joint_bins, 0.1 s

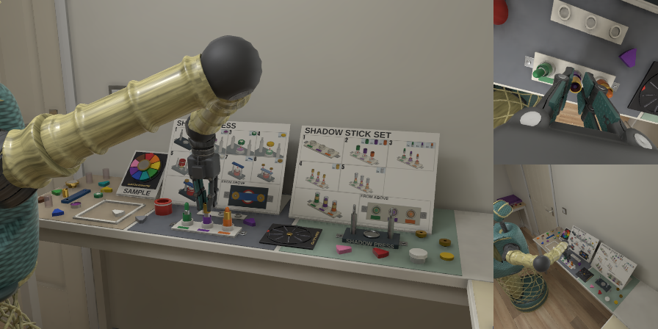R joints 129 49 44 125 -80 -60 38, 616 -211 85, 9 5 -99, 44 -90 -1, 19. Torso joints 575. Base. Camera -273 -1293 584, 67 69 -27, 71 -70 -1

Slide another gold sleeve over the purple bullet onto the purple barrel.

127 127 128 128 127 129 128 27 128 128 128 128
